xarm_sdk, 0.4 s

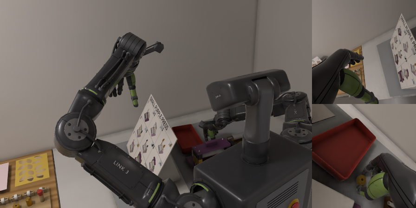R 567 -357 29, 0 1 -100, 97 -24 0, 16, tips 15 25 124, 15 68 126, 7 45 63, -10 43 56, -22 42 51. L 456 117 469, 0 0 -100, -100 0 0, 96, tips 15 12 123, 21 -106 124, 4 -106 125, -13 -107 122, -28 -104 102. Base. Camera -400 550 912, 75 -48 -45, -57 -82 -8
right.set_servo_cartesian([567.3, -357.1, 29.2, -179.8, -0.5, 76.0])
right.set_gripper_position(144)
right.move_thumb(15.1, 24.9, 124.4)
right.move_index(15.1, 67.6, 125.6)
right.move_middle(6.6, 44.8, 63.0)
right.move_ring(-10.1, 42.5, 55.8)
right.move_little(-22.0, 41.7, 50.5)
left.set_servo_cartesian([455.7, 117.4, 469.3, 179.9, 0.1, -90.0])
left.set_gripper_position(850)
left.move_thumb(15.0, 12.0, 123.1)
left.move_index(21.1, -105.6, 124.2)
left.move_middle(4.0, -106.2, 125.3)
left.move_ring(-12.5, -106.9, 121.5)
left.move_little(-28.1, -104.4, 102.2)
base.move(0.0, 0.0, 0.0)

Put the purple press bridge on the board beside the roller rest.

right.set_servo_cartesian([566.4, -356.8, 44.0, -179.9, -0.5, 76.2])
right.set_gripper_position(148)
right.move_thumb(15.1, 26.2, 124.3)
right.move_middle(6.6, 43.8, 73.6)
right.move_ring(-10.1, 40.7, 64.2)
right.move_little(-21.6, 39.6, 57.1)
left.set_servo_cartesian([455.8, 117.2, 469.3, 179.8, 0.1, -90.0])
base.move(-0.1, 0.1, 0.0)
